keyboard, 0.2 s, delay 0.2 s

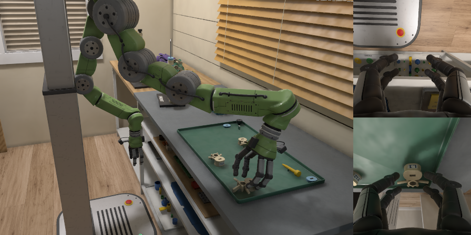R 227 529 776, -35 93 -14, 39 1 -92, 51, tips 18 -33 147, 18 33 147, -18 33 147, -18 -33 147. L -207 841 1403, 0 100 0, -35 0 94, 59, tips 18 38 146, 18 -38 147, -18 -38 146, -18 38 147. Base. Camera 1320, 1 39 92, 100 -2 0

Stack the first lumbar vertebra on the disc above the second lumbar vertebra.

R> x30 thumb 0 17 -7 index 0 -25 -11 middle 0 -25 -11 ring 0 25 -11
